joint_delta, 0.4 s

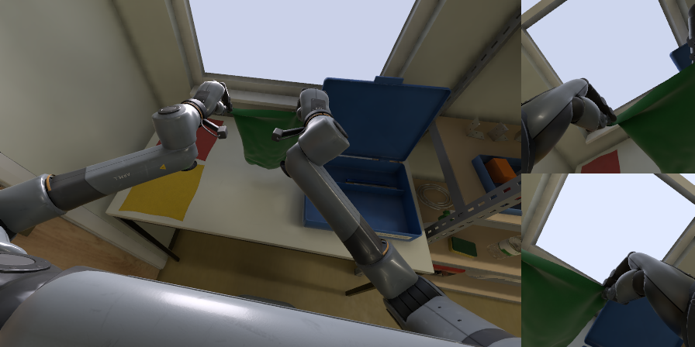R joints 18 13 -39 109 -25 -60 55, 614 -14 1142, 54 14 -83, 84 0 55, 0, tips 15 41 124, 24 49 124, 6 51 125, -13 48 121. L joints 17 65 -41 120 -11 -42 87, 609 193 1137, 55 -17 -82, -83 1 -56, 0, tips 12 -46 122, 23 -42 122, 6 -56 127, -13 -48 121. Torso joints 814. Base. Head 10 56. Camera 120 13 1557, 55 10 -83, 17 -99 0

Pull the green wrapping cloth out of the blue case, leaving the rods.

R514498507449500538517500t505529487i498483493m500490495r500500500 L520468486447488522499500t509478490i499509496m500514493r500500500 B500500500
